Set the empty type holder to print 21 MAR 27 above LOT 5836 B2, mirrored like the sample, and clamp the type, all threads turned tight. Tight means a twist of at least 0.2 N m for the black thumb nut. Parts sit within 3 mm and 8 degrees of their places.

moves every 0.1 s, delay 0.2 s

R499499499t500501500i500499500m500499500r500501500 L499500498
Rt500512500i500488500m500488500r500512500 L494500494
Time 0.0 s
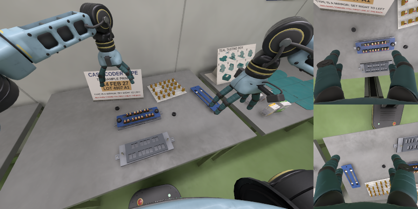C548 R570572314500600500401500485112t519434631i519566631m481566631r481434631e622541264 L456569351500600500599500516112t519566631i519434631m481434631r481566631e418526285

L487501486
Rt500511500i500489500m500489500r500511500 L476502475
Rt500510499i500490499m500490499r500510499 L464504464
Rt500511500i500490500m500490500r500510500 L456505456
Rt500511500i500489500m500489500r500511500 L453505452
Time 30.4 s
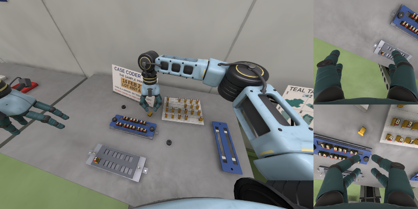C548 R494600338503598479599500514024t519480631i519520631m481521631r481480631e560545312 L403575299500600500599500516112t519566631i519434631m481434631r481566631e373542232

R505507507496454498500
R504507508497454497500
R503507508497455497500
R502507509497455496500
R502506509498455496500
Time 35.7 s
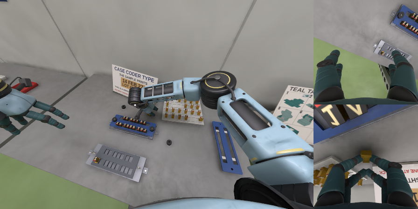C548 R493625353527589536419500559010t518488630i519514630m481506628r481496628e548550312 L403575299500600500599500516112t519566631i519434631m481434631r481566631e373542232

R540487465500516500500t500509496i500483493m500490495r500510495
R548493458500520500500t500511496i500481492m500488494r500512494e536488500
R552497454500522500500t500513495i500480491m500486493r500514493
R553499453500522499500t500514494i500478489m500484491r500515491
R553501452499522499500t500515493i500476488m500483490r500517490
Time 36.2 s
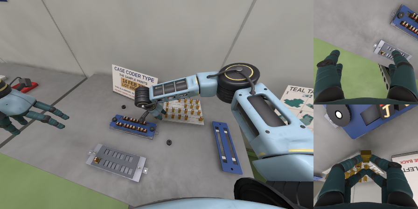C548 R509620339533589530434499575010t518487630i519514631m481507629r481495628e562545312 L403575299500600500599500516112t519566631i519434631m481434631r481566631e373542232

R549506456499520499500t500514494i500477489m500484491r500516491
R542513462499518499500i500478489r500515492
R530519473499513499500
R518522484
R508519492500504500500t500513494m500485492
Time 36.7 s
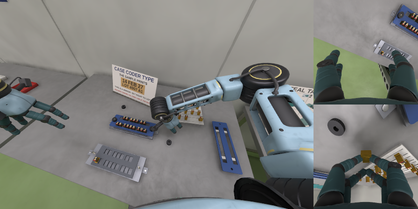C548 R527623322541589520456500590010t518488630i519514631m481506628r481496628e576546310 L403575299500600500599500516112t519566631i519434631m481434631r481566631e373542232

Rt500508497i500485494m500491496r500508496
Rt500505499i500490497m500497499r500503499
R501501499
Ri500490496
hold
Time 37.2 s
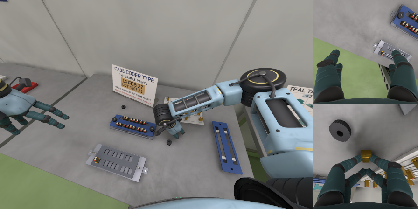C548 R529628320541589519459500591011t518487631i519514631m481507629r481495629e577548310 L403575299500600500599500516112t519566631i519434631m481434631r481566631e373542232

Rt500504499i500493498m500497499r500502499
Rt500501499i500498499m500499499r500501499
Rt500499500i500501500m500501500r500499500
Rt500497500i500503500m500503500r500497500
Rt500495500i500505500m500505500r500495500
Rt500492500i500508500m500509501r500489501
Rt500492500i500508500m500509501r500489501
Rt500493500i500508500m500508501r500491501
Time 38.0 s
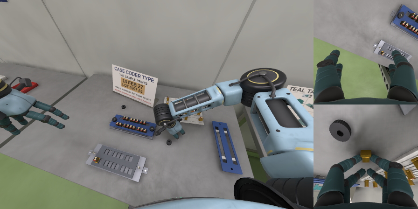C548 R529628320541589519459500591020t518482631i519518631m481512629r481489629e577548310 L403575299500600500599500516112t519566631i519434631m481434631r481566631e373542232

Rm500505501r500495501
Rr500497501
R501499499t500501500i500498500m500498500r500502500
R501496499t500506499i500490498m500491498r500508498
R501492499t500509498i500485496m500487496r500513496
R501486500t500510497i500484495m500487495r500513495
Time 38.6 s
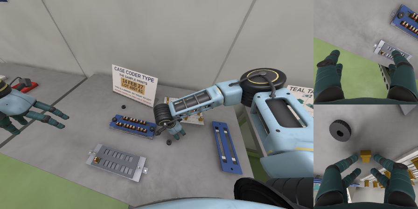C548 R529628320541589519459500591032t518476631i519525631m481519631r481481631e577548310 L403575299500600500599500516112t519566631i519434631m481434631r481566631e373542232

R501483500t500499501i500502502m500507502r500493502
R501482499i500507503
R501484499m500512504
R501489499
hold
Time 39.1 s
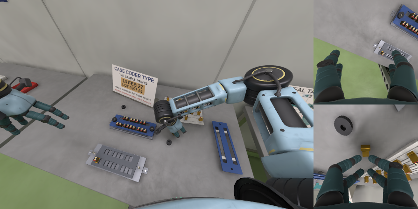C548 R529622320541589519459500591020t518481631i519517630m481516630r481483630e578545309 L403575299500600500599500516112t519566631i519434631m481434631r481566631e373542232

hold
hold
R501491499t500498500i500503500m500503500r500497500
R501482499500501500500
R501477499500506500500t500498500m500502500r500498500
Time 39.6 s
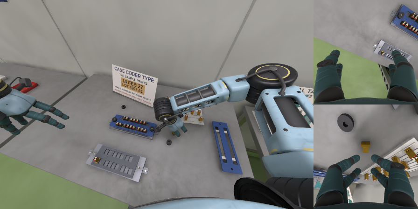C548 R529620320541589519459500591024t518480631i519520631m481520631r481480631e578544309 L403575299500600500599500516112t519566631i519434631m481434631r481566631e373542232

R501479498500513499500
R502484497500524498500
R502489497500533498500e490496502
R502493497500539497500e488492502
R502496497500542497500e488494502
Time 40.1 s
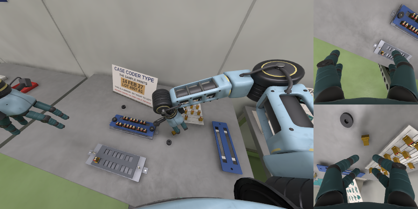C548 R529612319546589508481500598029t518478631i519523631m481522631r481478631e578541309 L403575299500600500599500516112t519566631i519434631m481434631r481566631e373542232

R501498496500543497500e491498502
R500499496500543497500
R500499497499543497500
R500500497499543497500
R500500498498543498500
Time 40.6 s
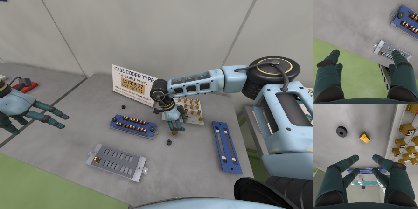C548 R529611317546586478543500590029t518478631i519523631m481522631r481478631e575541309 L403575299500600500599500516112t519566631i519434631m481434631r481566631e373542232

R500500498498543498500
R500499498498543498500
R499499498498543498500
R499499499498543499500e518502494
R499500499497543499500
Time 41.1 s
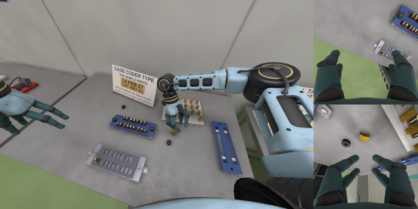C548 R528610316526584452588500547029t518478631i519523631m481522631r481478631e580544308 L403575299500600500599500516112t519566631i519434631m481434631r481566631e373542232

R500499500497543500500
R500499500497543500500
R500499500497543501500
R500500500497543501500
R500500501497543501500
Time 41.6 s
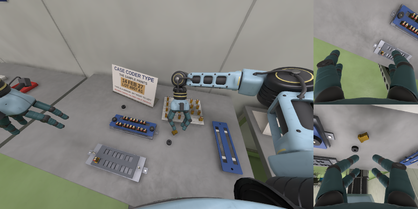C548 R527610316492582443599500486029t518478631i519523631m481522631r481478631e591545303 L403575299500600500599500516112t519566631i519434631m481434631r481566631e373542232

R500501501497543501500
R500503501498543502500
R500506501498542502500
R500510501498539502500
R501514501498534502500
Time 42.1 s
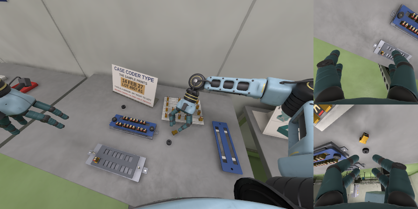C548 R525611317457579457571500430029t518478631i519523631m481522631r481478631e605548293 L403575299500600500599500516112t519566631i519434631m481434631r481566631e373542232

R501517501499525502500
R501518500500516501500
R500514500
R500507499500503500500
hold
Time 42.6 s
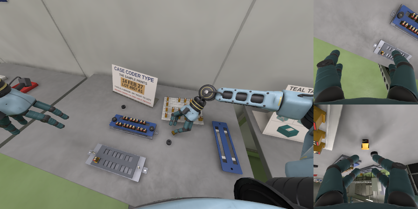C548 R525618318443578473543500410029t518478631i519523631m481522631r481478631e612551286 L403575299500600500599500516112t519566631i519434631m481434631r481566631e373542232

hold
hold
R500508499
R500517499501501500500
R500522499
R500520499
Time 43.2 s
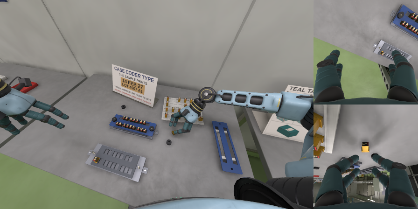C548 R525621318443578473542500409029t518478631i519523631m481522631r481478631e611552286 L403575299500600500599500516112t519566631i519434631m481434631r481566631e373542232

R500515499
R501510499
R501506499
hold
hold
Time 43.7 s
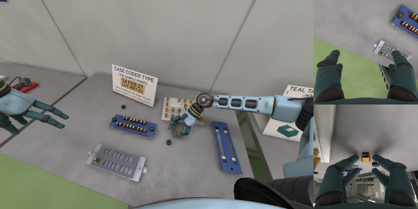C548 R525627318443578474541500409029t518478631i519523631m481522631r481478631e610554287 L403575299500600500599500516112t519566631i519434631m481434631r481566631e373542232

R499501499
R499502499500500501500
Ri500500501
hold
hold
Rt500504501i500496501m500494500r500505500
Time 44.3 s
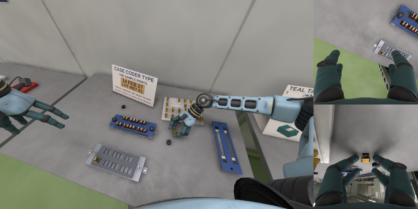C548 R525627319443578474541500409029t518478631i519523631m481522631r481478631e610554288 L403575299500600500599500516112t519566631i519434631m481434631r481566631e373542232

Rt500504500
Rt500505500i500495500r500505500
Rt500506500i500494500m500494500r500505500
R498502499t500505500m500494500r500505500
Rt500505500m500494500r500505500
Rt500506500i500494500r500505500
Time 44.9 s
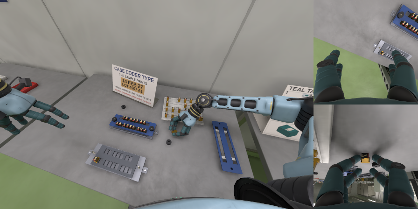C548 R525627319443578474541500409021t518484631i519521631m481515631r481484631e610554288 L403575299500600500599500516112t519566631i519434631m481434631r481566631e373542233

Rr500504500
Ri500494500
Rt500503498i500494498m500495498r500504498
Rt500509495i500486494m500487494r500512494
Rt500512494i500480491m500482491r500517491
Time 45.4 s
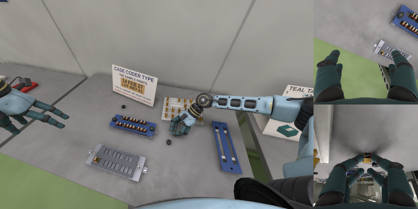C548 R525627319443578474541500409014t518489632i519519632m481511631r481489631e610554288 L403575299500600500599500516112t519566631i519434631m481434631r481566631e373542233

Ri500481492r500514493
Rt500512495i500478491m500484491r500516492
Rt500513494i500477490m500483490r500517491
R500499500
R500496500
R500492499
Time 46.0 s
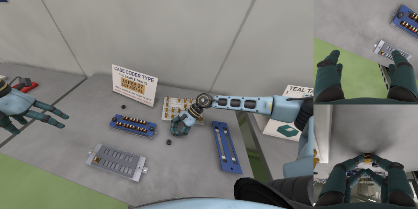C548 R525627318443578474541500409010t518491630i519518630m481505629r481494629e610554288 L403575299500600500599500516112t519566631i519434631m481434631r481566631e373542233

R500487499t500510495i500480492m500487493r500513493
R501482498t500506498i500487496m500493497r500507497
R501479499t500504498i500489497m500495498r500504498
R501478499t500507498i500487496m500493497r500507497
R500479499t500508496i500485494m500490495r500509495e502492497
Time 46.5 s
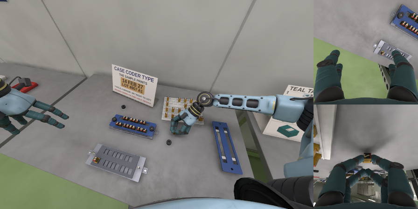C548 R525623318442578474541500409011t518490630i519517631m481505629r481494629e612552286 L403575299500600500599500516112t519566631i519434631m481434631r481566631e373542232

R500485499t500510496i500483494m500488494r500512495e500493498
Rt500511495i500482493m500487493r500513494
Rt500512495i500480492m500485492r500514493
Ri500479491r500515492
Ri500480491r500514492
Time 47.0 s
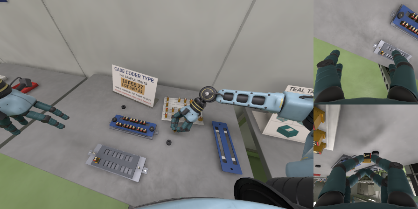C548 R525617318442578474541501409010t518490630i519517631m481505629r481494629e612551285 L403575299500600500599500516112t519566631i519434631m481434631r481566631e373542232

Ri500480492r500514493
R500500499500502498500i500481492m500486493r500513493
R500499498502503495500
R499498498504506491500
R498497499505509487500
R497497499506511484500
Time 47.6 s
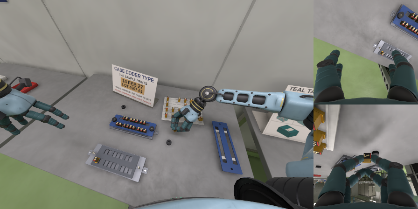C548 R525617318444580476539500408010t518490630i519517631m481505629r481494629e612549285 L403575299500600500599500516112t519566631i519434631m481434631r481566631e373542232

R497497499506511482500t500511495i500482492m500487493
R497497499506512481500
R497497499505512480500r500512494
R497498500505512480500e477479520
R498498501504512480500
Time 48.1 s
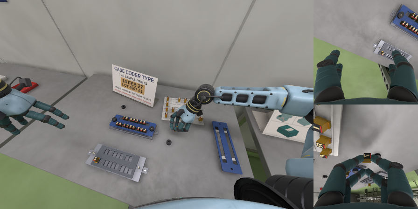C548 R524616318463592490524500403010t518490630i519517631m481505629r481494629e608544289 L403575299500600500599500516112t519566631i519434631m481434631r481566631e373542232

R498498501504513480500
R498498501503513480500
R498499501502513480500
R499499501501512480500
R499500501500512480500
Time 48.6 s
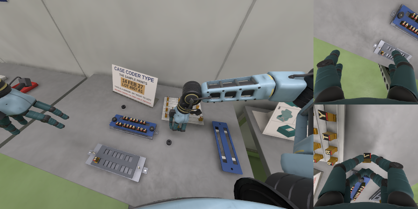C548 R523615319491600499506500400010t518490630i519517631m481505629r481494629e596535298 L403575299500600500599500516112t519566631i519434631m481434631r481566631e373542232

R499501501499512480500
R500502501499512480500
R500503502498512480500
R500504502498512481500
R500506502497511482500
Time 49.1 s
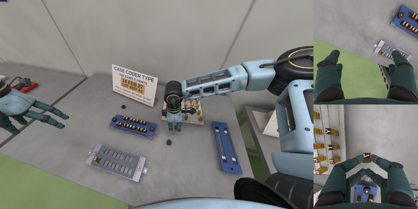C548 R524616320520598497488500401010t518490630i519517631m481505629r481494629e580532306 L403575299500600500599500516112t519566631i519434631m481434631r481566631e373542232

R501510501497509484500
R501515501498507488500
R502519500498505492500
R502521500
R501518499t500507497i500487495m500492496r500507496
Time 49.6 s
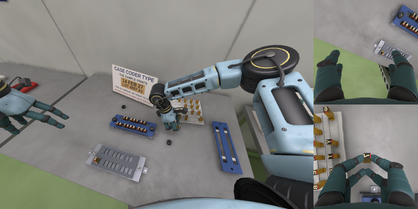C548 R524620321542590489474500403010t518490630i519517631m481505629r481494629e567536310 L403575299500600500599500516112t519566631i519434631m481434631r481566631e373542232

R501512499t500504499i500492497m500497498r500503499
Rt500505498i500490496m500495497r500505498
Ri500491497m500496498r500504498
hold
hold
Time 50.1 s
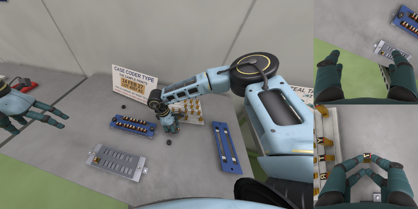C548 R524626321543589487472500404011t518489631i519517631m481506629r481493629e565538311 L403575299500600500599500516112t519566631i519434631m481434631r481566631e373542232

R501502499501500500500
R501505499
R501506498i500490497m500495498r500505498
R501505499
R500503500
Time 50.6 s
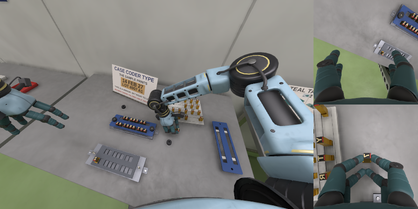C548 R524627321544589488473500404011t518490631i519517631m481506629r481493629e564539311 L403575299500600500599500516112t519566631i519434631m481434631r481566631e373542232

R499501500
R498500500
R497500501
R497500501
R497500501i500489496m500494498r500506498
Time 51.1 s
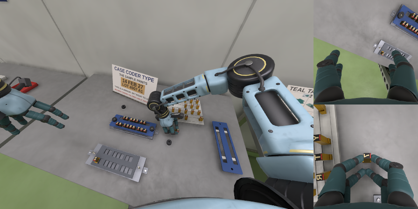C548 R523628321544589488473500404011t518490631i519517631m481506629r481493629e563540311 L403575299500600500599500516112t519566631i519434631m481434631r481566631e373542232

Rt501507497i500487495m500492496r500508496
Rt501509496i500485494m500490495r500510495
Rr500509496
Rt500508497m500491496
Rr500509496
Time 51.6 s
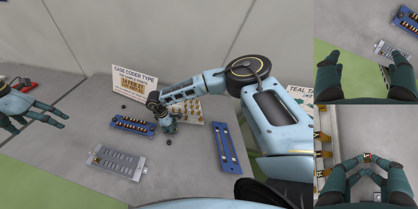C548 R522628322544589488473500404011t519490631i519517631m481505629r481494629e562540311 L403575299500600500599500516112t519566631i519434631m481434631r481566631e373542232

hold
Rt500504499i500492498m500495498r500505498
Rt500501500i500501500m500500499r500501500
Rt500498500i500502500m500502500r500498500
Rt500496499i500504500m500504500r500496500
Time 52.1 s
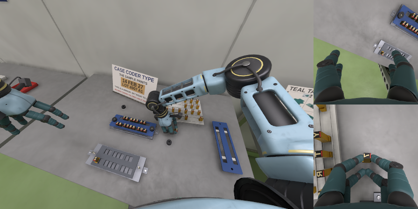C548 R522628322543589488473500404012t519489631i519517631m481505629r481493629e562540311 L403575299500600500599500516112t519566631i519434631m481434631r481566631e373542232

Rt500489500i500510500m500513501r500487501
Rt500489500i500510500m500515501r500486501
Ri500505500m500517502r500486502
Rt500497500i500498500m500515501r500488501
Rm500512501r500490501
